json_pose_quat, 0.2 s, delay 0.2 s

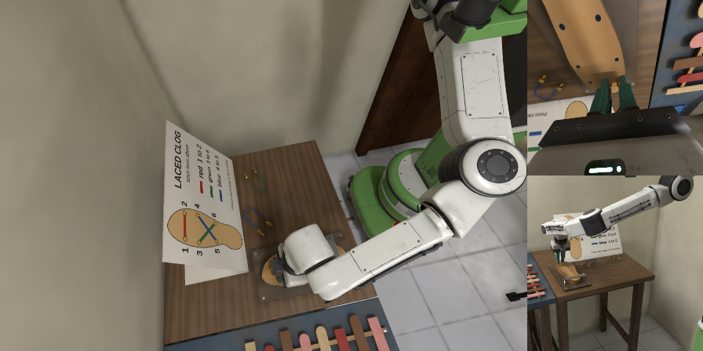R 754 389 76, 25 0 -97, -3 100 0, 18. Base. Camera 772 520 790, -2 -53 -85, -98 16 -7
{"arm": {"position": [0.754, 0.389, 0.076], "rotation": [0.124, -0.014, 0.992, 0.000], "gripper": 0.018}, "base": [0.000, 0.000, 0.000]}

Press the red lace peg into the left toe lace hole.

{"arm": {"position": [0.754, 0.387, 0.061], "rotation": [0.123, -0.013, 0.992, 0.000]}}
